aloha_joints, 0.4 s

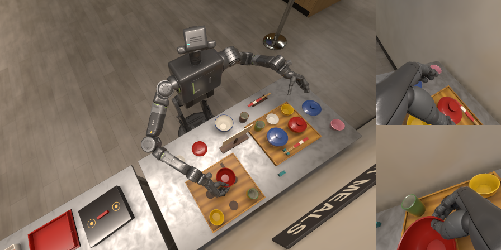R joints 55 45 -61 80 -107 30 -111, 629 -176 120, 19 82 -54, 93 -32 -17, 0, tips 15 40 124, 21 53 125, 4 54 125, -12 49 121, -27 51 110. L joints -24 43 49 132 41 -63 90, 382 492 252, 80 -33 -50, -38 -92 0, 96, tips 15 10 124, 21 -103 125, 4 -103 125, -13 -104 122, -28 -102 103. Torso joints 351. Base. Camera 649 -327 1215, -40 12 -91, 48 87 -10
[-0.419, 0.743, 0.852, 2.299, 0.710, -1.093, 1.569, 1.00, 0.015, 0.010, 0.124, 0.021, -0.103, 0.125, 0.004, -0.103, 0.125, -0.013, -0.104, 0.122, -0.028, -0.102, 0.103, 0.963, 0.783, -1.064, 1.395, -1.874, 0.529, -1.935, 0.00, 0.015, 0.040, 0.124, 0.021, 0.053, 0.125, 0.004, 0.054, 0.125, -0.012, 0.049, 0.121, -0.027, 0.051, 0.110, 0.351, 0.000, 0.000, 0.000]

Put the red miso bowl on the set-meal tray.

[-0.419, 0.743, 0.852, 2.300, 0.709, -1.093, 1.569, 1.00, 0.015, 0.010, 0.124, 0.021, -0.103, 0.126, 0.004, -0.103, 0.125, -0.013, -0.104, 0.121, -0.028, -0.102, 0.104, 0.923, 0.862, -1.025, 1.282, -1.819, 0.459, -1.980, 0.00, 0.017, 0.058, 0.116, 0.020, 0.043, 0.121, 0.004, 0.047, 0.122, -0.012, 0.047, 0.121, -0.027, 0.051, 0.110, 0.351, 0.000, 0.000, 0.000]
